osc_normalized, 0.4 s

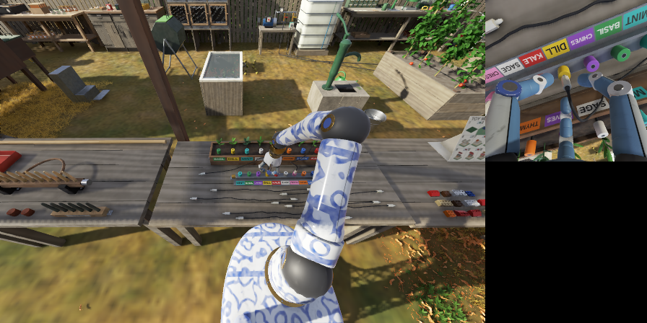R 546 4 98, 11 7 -99, 75 64 13, 39, tips 0 -28 147, 23 14 146, -23 13 146. Base. Head 0 51. Camera 16 151 825, 63 0 -78, 0 -100 0

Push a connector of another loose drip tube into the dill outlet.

[0.008, 0.007, 0.015, -0.074, 0.116, 0.043, 0.43, 0.000, 0.000, 0.000, 0.000, 0.000, 0.000, 0.000, 0.000, 0.000, 0.000, 0.000, 0.000, 0.000, 0.000]
